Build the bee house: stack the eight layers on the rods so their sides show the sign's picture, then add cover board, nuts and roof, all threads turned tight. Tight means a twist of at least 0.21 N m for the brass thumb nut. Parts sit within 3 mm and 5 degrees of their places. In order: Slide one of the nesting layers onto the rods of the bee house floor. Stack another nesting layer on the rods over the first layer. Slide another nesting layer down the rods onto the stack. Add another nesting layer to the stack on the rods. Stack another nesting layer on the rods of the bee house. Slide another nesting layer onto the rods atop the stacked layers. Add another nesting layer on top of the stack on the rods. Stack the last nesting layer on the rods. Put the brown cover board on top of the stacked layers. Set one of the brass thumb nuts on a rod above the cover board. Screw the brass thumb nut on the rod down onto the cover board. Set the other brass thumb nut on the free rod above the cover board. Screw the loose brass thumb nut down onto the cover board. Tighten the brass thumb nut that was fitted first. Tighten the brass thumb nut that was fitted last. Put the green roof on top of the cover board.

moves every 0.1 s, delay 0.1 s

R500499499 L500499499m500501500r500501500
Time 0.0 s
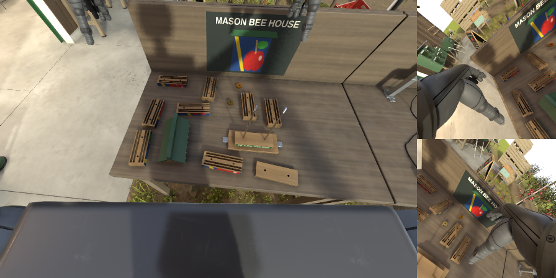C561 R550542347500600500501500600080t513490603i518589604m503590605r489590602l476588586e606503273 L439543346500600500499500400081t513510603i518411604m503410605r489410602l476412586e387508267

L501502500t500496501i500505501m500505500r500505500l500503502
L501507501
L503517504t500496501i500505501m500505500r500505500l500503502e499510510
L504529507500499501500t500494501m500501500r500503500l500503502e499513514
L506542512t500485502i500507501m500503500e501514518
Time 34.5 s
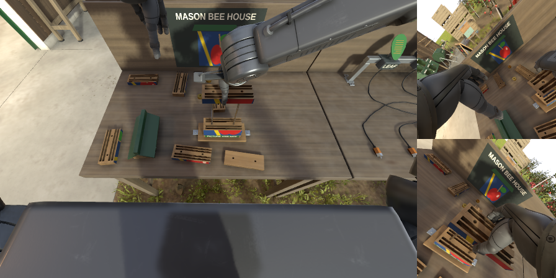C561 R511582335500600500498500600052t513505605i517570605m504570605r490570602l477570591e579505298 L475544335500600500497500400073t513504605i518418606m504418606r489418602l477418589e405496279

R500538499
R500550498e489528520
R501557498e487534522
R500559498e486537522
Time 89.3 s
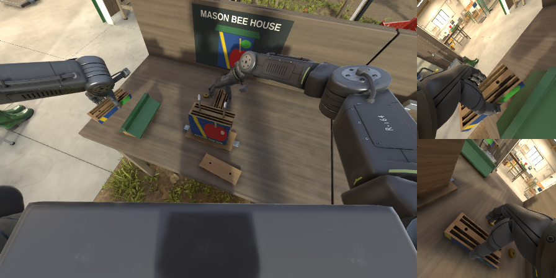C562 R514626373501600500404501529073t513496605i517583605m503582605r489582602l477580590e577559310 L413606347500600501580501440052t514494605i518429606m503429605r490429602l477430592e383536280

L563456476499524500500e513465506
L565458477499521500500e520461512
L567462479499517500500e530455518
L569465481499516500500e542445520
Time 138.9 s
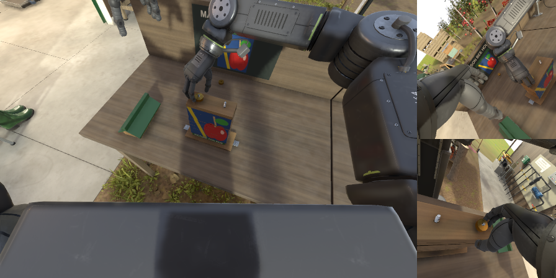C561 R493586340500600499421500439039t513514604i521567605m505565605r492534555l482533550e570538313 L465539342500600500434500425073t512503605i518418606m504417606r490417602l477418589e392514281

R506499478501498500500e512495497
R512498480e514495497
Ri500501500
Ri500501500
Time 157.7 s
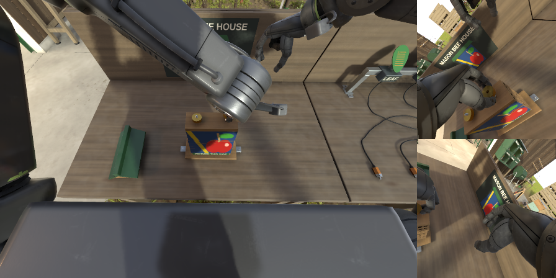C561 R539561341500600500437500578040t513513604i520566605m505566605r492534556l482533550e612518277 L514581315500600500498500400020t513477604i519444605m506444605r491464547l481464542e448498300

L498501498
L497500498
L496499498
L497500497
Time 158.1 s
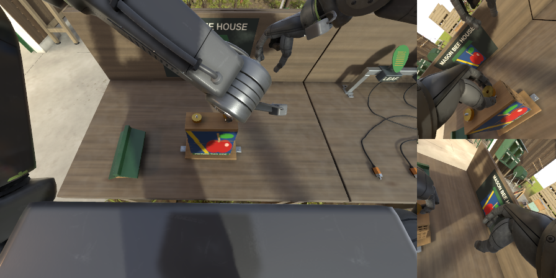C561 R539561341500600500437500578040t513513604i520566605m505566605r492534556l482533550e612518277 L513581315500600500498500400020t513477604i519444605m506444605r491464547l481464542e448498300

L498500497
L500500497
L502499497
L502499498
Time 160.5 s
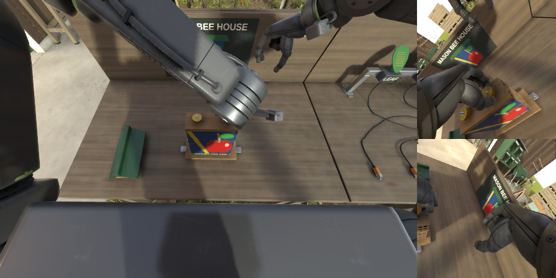C561 R539561341500600500437500578040t513513604i520566605m505566605r492534556l482533550e613518277 L514585315500600500498500400020t513476604i521445605m505443605r491464547l481464542e450500301

L499501498500528499500
L499501498500537499500e465506502
L499501498500543500500
L499501498500546500500
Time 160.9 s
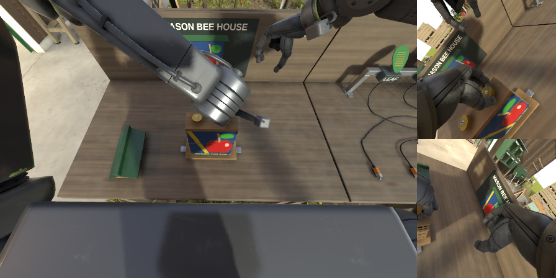C561 R539561341500600500437500578040t513513604i520566605m505566605r492534556l482533550e613518277 L513585315500600500475500403019t513476604i520445605m504443605r491464547l481464542e444501301

L499501498500547500500e462509499
L499500498500547500500
L499500498500542499500
L499500498500535499500t500492498i499505499m501506498e484500496
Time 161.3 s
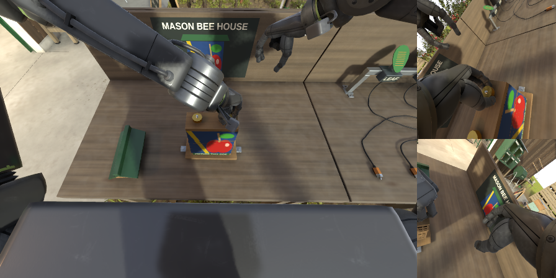C562 R539561341500600500437500578040t513513604i520566605m505566605r492534556l482533550e613518276 L513585314499600500428499430019t513476604i520445605m504443605r491464547l481464542e433502301

L499500498500524499500t500497500i500502500m500502500
Lt500501500i500499500m500499500
Li500498500
Lt500502500i500498500m500498500
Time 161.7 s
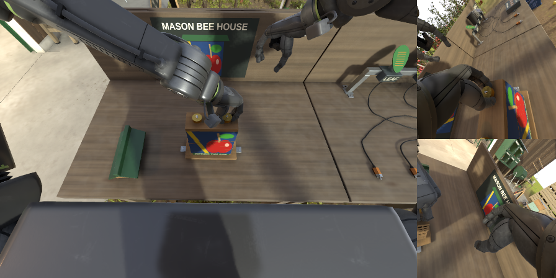C562 R539561341500600500437500578040t513513604i520566605m505566605r492534556l482533550e613518276 L513585314500600500413500450022t513477604i521445605m504442605r491464547l481464542e429502300

Lt500502500i500497500m500498500
Lt500506500i500494500m500494500r500501501l500501501
Lt500506500i500494500r500500503l501503502
Lt500506501i500495501r500501503l501502504
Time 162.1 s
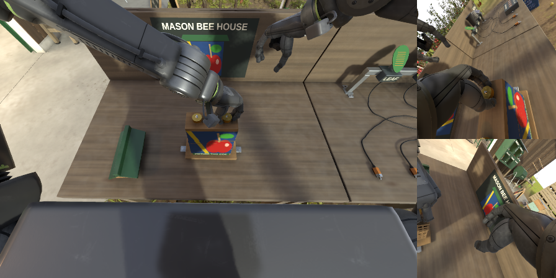C561 R539561341500600500437500578040t513513604i520566605m505566605r492534556l482533550e613518277 L513585314500600500413500451030t513481604i521440605m505438605r491465548l481465543e429502300

Lm501499500r500501506l501501505
L500500498i499498500l500500504
L506500492500498500500r500501504l500500503
L512500486500497500500r500500502
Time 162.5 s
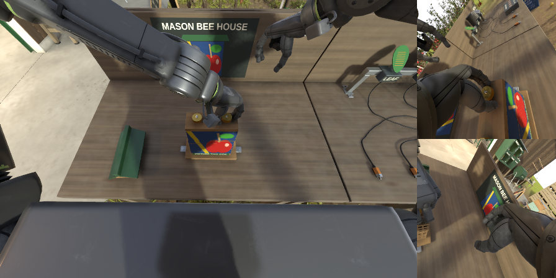C561 R539561341500600500437500578040t513513604i520566605m505566605r492534556l482533550e613518277 L513585314500600500413500451038t512486605i520436605m505436605r491466554l482467548e429502300

L517500489500495500500l500500501
L517500499500494500500r500500501
L501500520501494500500l501500501
L483499534501494500500e487502498
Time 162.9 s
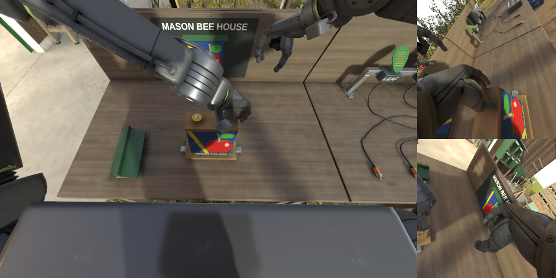C561 R539561341500600500437500578040t513513604i520566605m505566605r492534556l482533550e612518277 L518585312500600500415499447038t512486605i520435605m506436605r491466555l482467549e433503301

L466499525501493499500e471500492
L461499504500493499500t495498499
L482500476500494500500t494495499
L510500459500494500500t499498499
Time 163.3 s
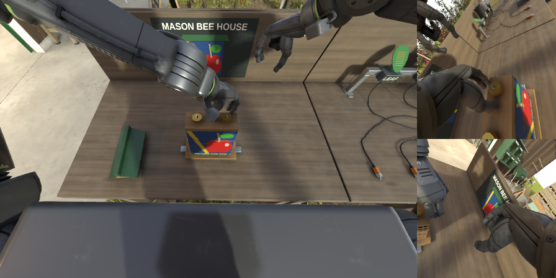C562 R539561341500600500437500578040t513513604i520566605m505566605r492534556l482533550e613518277 L510585318500600500419500441039t513487605i520435605m506436605r491466556l482467550e427503300

L531499472500494500500
L535499495500494500500t501500500i501505500
L514499522500494500500e515502505
L487499536500494500500e490502499
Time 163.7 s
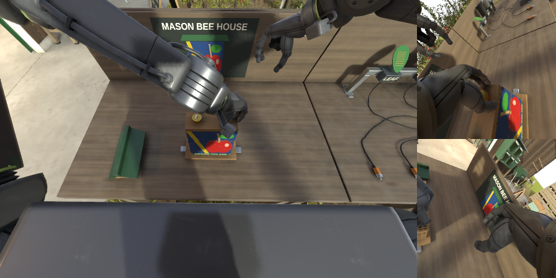C561 R539561341500600500437500578040t513513604i520566605m505566605r492534556l482533550e612518277 L517585312500600500423500436038t512485604i520435605m505435605r491466556l482467550e432503302

L466500524500494499500e471501493
L462499501501493499500
L486500475501493500500t495496500
L516500461501494500500t499499500
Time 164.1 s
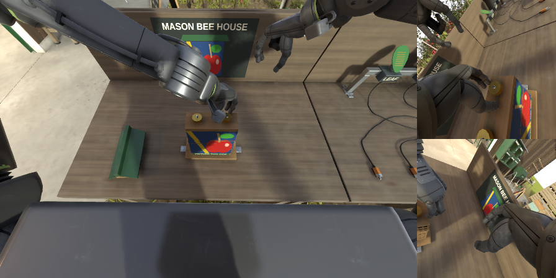C561 R539561341500600500437500578040t513513604i520566605m505566605r492534556l482533550e612518277 L510585319500600500427500431039t514487604i520436605m506436605r491466556l482467550e428504300

L535499476500494501500
L535500499500494500500e538500508
L510499523500494500500
L481500534500494500500
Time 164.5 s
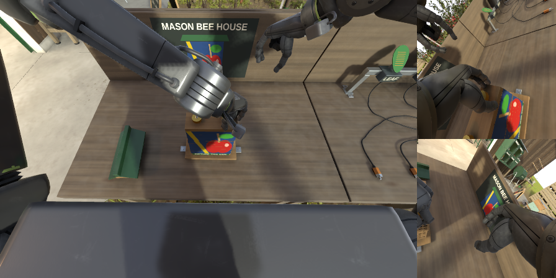C561 R539561341500600500437500578040t513513604i520566605m505566605r492534556l482533550e612518277 L517585312500600500433500426038t512486604i520435605m505435605r491466556l482467550e435503302

L462499519500494499500
L462499495500494499500
L490500473500494500500t496496500e501495497
L522500463500494500500t499499500e535493503
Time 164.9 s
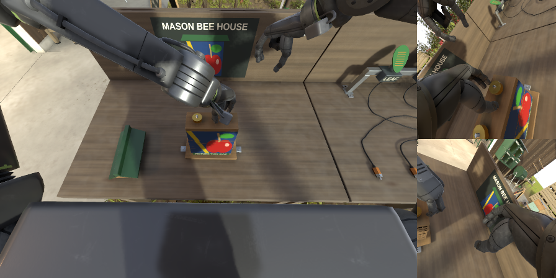C562 R539561341500600500437500578040t513513604i520566605m505566605r492534556l482533550e613517277 L509585317501600500438500422039t513487604i520436605m506436605r491466556l482467550e429504301

L538500481500494501500
L535500504500494500500
L507500524500494500500
L476499532500494500500
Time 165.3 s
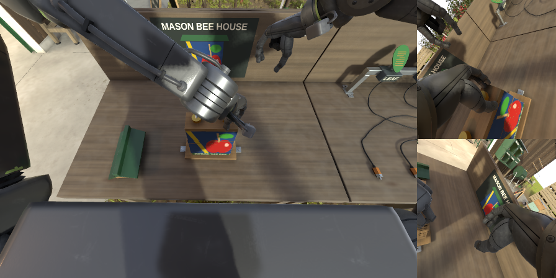C561 R539561341500600500437500578040t513513604i520566605m505566605r492534556l482533550e612518277 L517585313500600500443500418038t512486605i520435605m505435605r491466556l482467550e438502302

L460499514500493499500e466501494
L463500490500493500500e474496492
L494500471500494500500t497495500e508493497
L525500466501494500500t499498500e540493502
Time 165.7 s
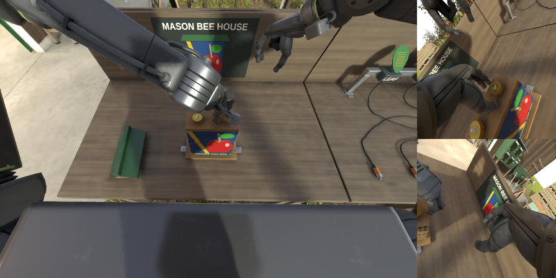C562 R539561341500600500437500578040t513513604i520566605m505566605r492534556l482533550e613517277 L509585317500600500450500414039t513487605i520436605m506436605r491466556l482467550e432503301

L535499480501494500500
L527500497500494500500
L505500509500494500500
L487499513500494500500
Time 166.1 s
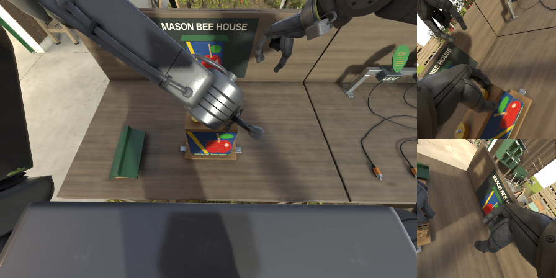C562 R539562341500600500437500578040t513513604i520566605m505566605r492534556l482533550e612518276 L516585311500600500455500411038t512486605i520435605m505434606r491466556l482467550e441502302

L482499511
hold
L494500502500499500500
hold
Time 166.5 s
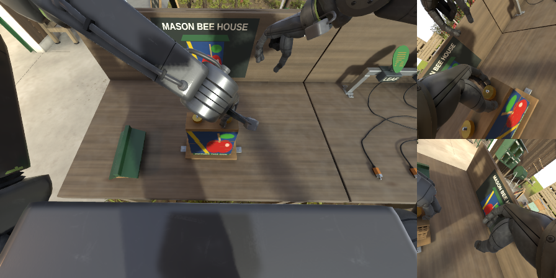C562 R539561341500600500437500578040t513513604i520566605m505566605r492534556l482533550e613518277 L513585315500600500459500409037t512486605i520436605m506436605r491466556l482467550e439502302

hold
hold
L510499496500499500500
L520499494
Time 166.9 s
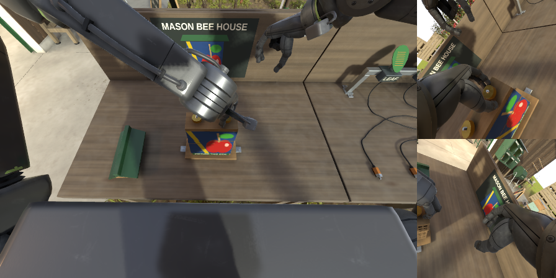C561 R539561341500600500437500578040t513513604i520566605m505566605r492534556l482533550e612518277 L512586315500600500460500409037t512485605i520436605m506436605r491466556l482467550e438502302

L523499498500498500500
L515500506500498500500e515502502
L490500516e489501500
L466500518500498499500e466501496
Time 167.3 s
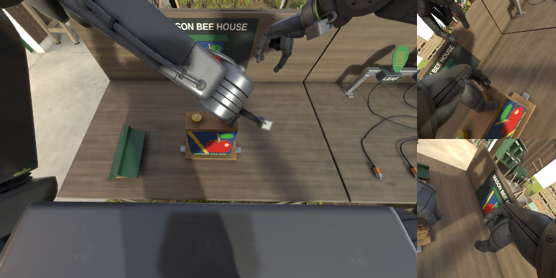C561 R539561341500600500437500578040t513513604i520566605m505566605r492534556l482533550e612518277 L518585316499600500461500408037t512485605i520436605m506436605r491466556l482467550e444503303

L456499502
L464499483501498500500
L497499471500498500500t495495499
L530500471500498501500t499499500
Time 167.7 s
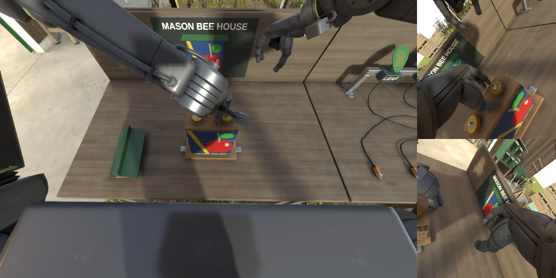C561 R539561341500600500437500578040t513513604i520566605m505566605r492534556l482533550e613517277 L508585316501600500463500407038t513486605i520436605m506436605r491466556l482467550e435502301

L541500491500498501500e545500505
L532500513500498500500e529504505
L500500525500498500500t501500500
L469499526500498499500
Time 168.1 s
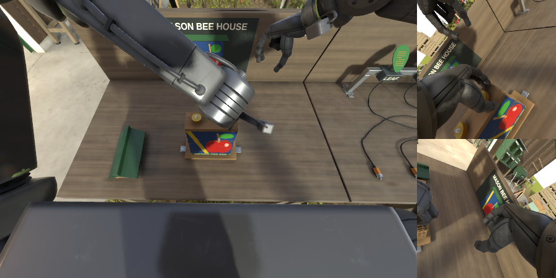C561 R539561341500600500437500578040t513513604i520566605m505566605r492534556l482533550e612518277 L517585314499600500465500406038t512486605i520435605m505435605r491466556l482467550e445502302

L457499506500498499500
L465500483
L499500471500498500500t496496500e512493497
L532500471t499499500e543495500
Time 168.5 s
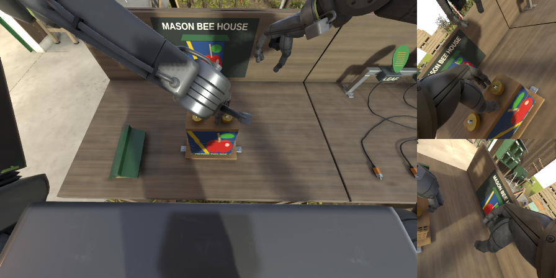C562 R539561341500600500437500578040t513513604i520566605m505566605r492534556l482533550e613517277 L508585316501600500467500406039t513487605i520436605m506436605r491466556l482467550e436502301

L542499493500497501500
L532500514
L499499526500498500500
L467499525500498499500e465504500
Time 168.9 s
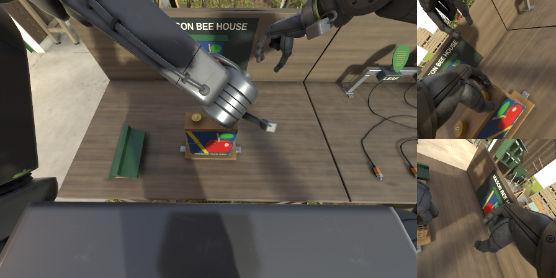C561 R539561341500600500437500578040t513513604i520566605m505566605r492534556l482533550e612518277 L517585314499600500470500405038t512486605i520435605m505435605r491466556l482467550e446501302

L456499504e461498495
L466500482501498499500e478494493
L501500470501498500500t497496500
L533500473500498501500
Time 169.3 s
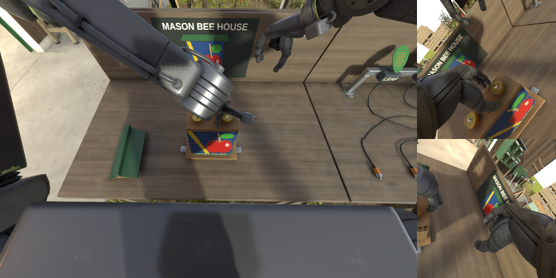C562 R539561341500600500437500578040t513513604i520566605m505566605r492534556l482533550e613517277 L508585316501600500472500404039t513487605i520436605m506436605r491466556l482467550e438502301

L542499495500498501500
L531500516499498500500
L497500526500498500500e491505503
L467499523500498499500e465502499
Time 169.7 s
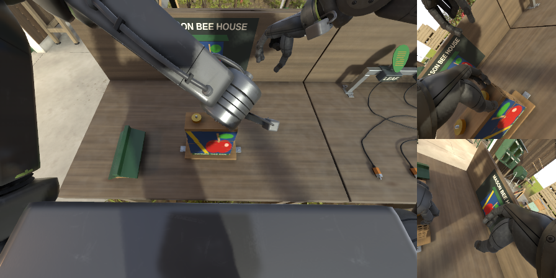C561 R539561341500600500437500578040t513513604i520566605m505566605r492534556l482533550e612518277 L517585315499600500474500403038t512486605i520435605m505435605r491466556l482467550e447502302

L457499502500498499500e463496494
L467499480500498500500
L502500471500498500500t497496499
L534500475
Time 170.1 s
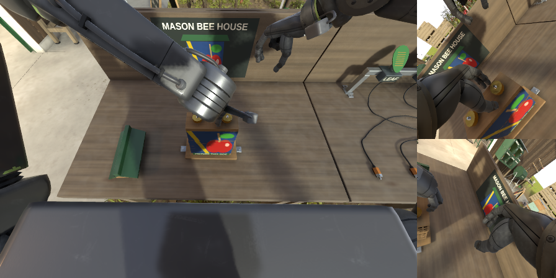C562 R539561341500600500437500578040t513513604i520566605m505566605r492534556l482533550e613517277 L508585315500600500476500403038t513486605i520436605m506436605r491466556l482467550e439501301

L542500497500498500500e542503504
L530500517500498500500i500504500
L496499525500498500500
L465499521t500501500
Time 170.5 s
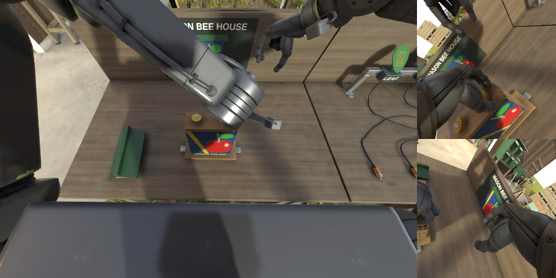C561 R539561341500600500437500578040t513513604i520566605m505566605r492534556l482533550e612518277 L518586315499600500479500402038t512485604i520435605m505435605r491466556l482467550e448501302

L456499500500498499500
L468500479501498500500t497498500e481493493
L504500471501498500500t497496500e517493496
L536499476500498500500e545497499
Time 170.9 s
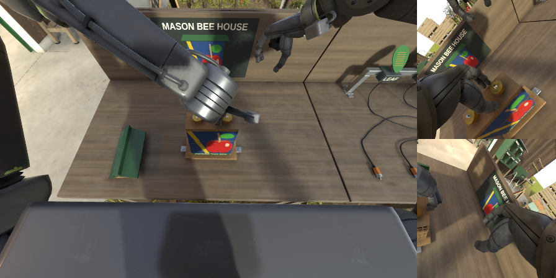C562 R539561341500600500437500578040t513513604i520566605m505566605r492534556l482533550e613517277 L508585315500600500481500402039t513487604i520436606m506436605r491466556l482467550e440502301

L542499499500498501500
L529500519500498500500
L494500525500498500500t500501500
L464500520500498499500
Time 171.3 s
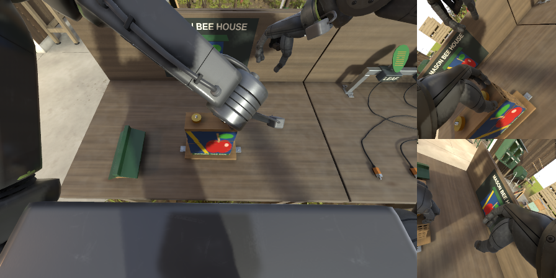C561 R539561341500600500437500578040t513513604i520566605m505566605r492534556l482533550e612518277 L518585315499600500483500401038t512485604i520435606m505435605r491466556l482467550e449501302

L456499498500498499500e463496495
L469499478500498500500t497498500
L505499471500498500500t497496500
L537500478500498501500t500498500
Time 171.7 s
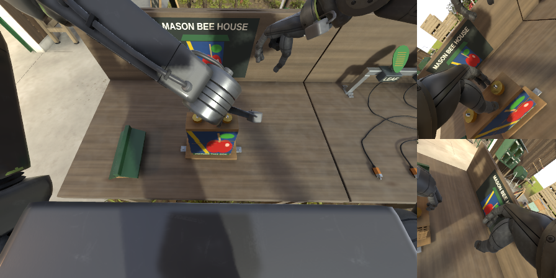C562 R539561341500600500437500578040t513513604i520566605m505566605r492534556l482533550e613517277 L508585316501600500485500401039t513487605i520435606m506436605r491466556l482467550e441501301

L542500500500498501500
L528500520500498500500e521507505
L493500525e488504503
L463499519500498499500e464499499
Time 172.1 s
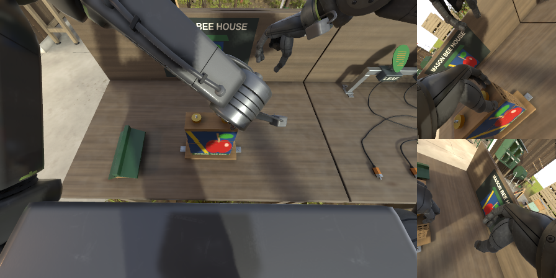C562 R539561341500600500437500578040t513513604i520566605m505566605r492534556l482533550e612518277 L518585315499600500488500401038t513486605i520435606m505435605r491466556l482467550e450502302

L456499496500498499500
L470499476500498500500
L506500472500498500500t496496500
L537500480500498501500t499499500e544500500
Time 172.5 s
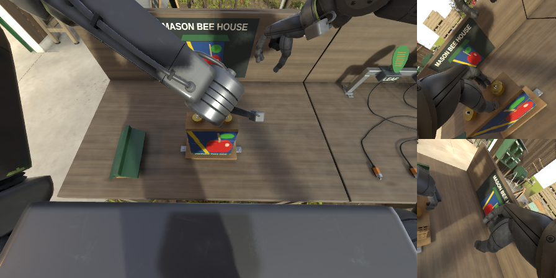C561 R539561341500600500437500578040t513513604i520566605m505566605r492534556l482533550e613518277 L508585315501600500490500401038t513486605i520435606m506436605r491466556l482467550e443501301

L542500502500498501500
L527500521500498500500
L492499524500498499500
L462499517500498499500e463500500
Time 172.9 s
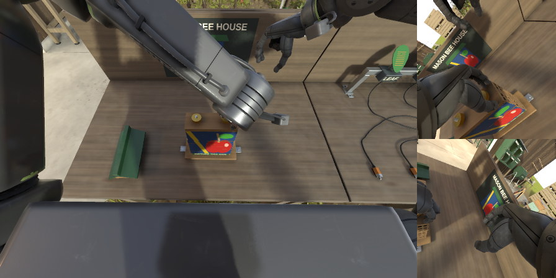C561 R539562341500600500437500578040t513513604i520566605m505566605r492534556l482533550e612518277 L518586315499600500492500400038t512486605i520435606m505435605r491466556l482467550e452501302

L456499495500498499500e466494495
L471499475501498500500
L508500472500498500500
L538500480500498501500e546496495
